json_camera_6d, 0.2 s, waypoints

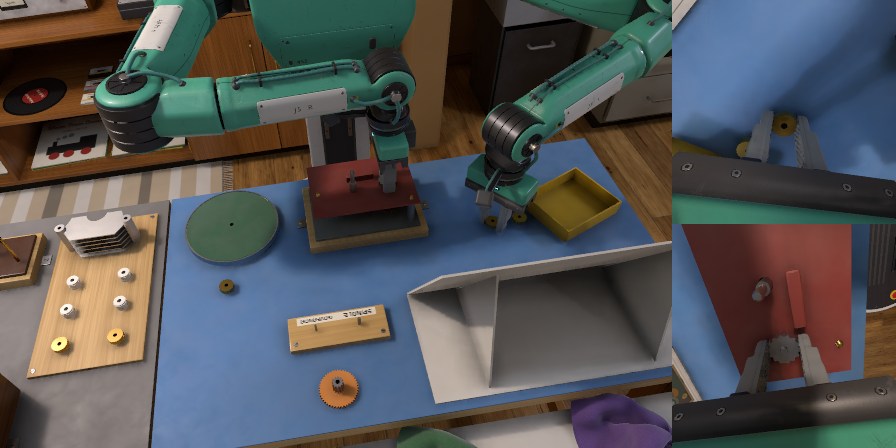R 91 -82 973, 7 65 76, -13 -75 65, 31. L 287 -7 998, 8 65 76, -74 -47 48, 24. Base. Camera 784, -7 -65 -76
{"right": {"position": [0.091, -0.082, 0.973], "rotation": [-0.989, 0.143, -0.036, -0.132, -0.748, 0.650], "gripper": 0.031}, "left": {"position": [0.287, -0.007, 0.998], "rotation": [-0.668, 0.598, -0.443, -0.740, -0.473, 0.478], "gripper": 0.024}, "base": [0.000, 0.000, 0.000]}

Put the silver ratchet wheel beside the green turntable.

{"right": {"position": [0.091, -0.083, 0.972], "rotation": [-0.989, 0.143, -0.036, -0.132, -0.748, 0.650], "gripper": 0.000}, "left": {"position": [0.288, -0.006, 0.999], "rotation": [-0.666, 0.600, -0.443, -0.742, -0.472, 0.477], "gripper": 0.000}, "base": [0.000, 0.000, 0.000]}
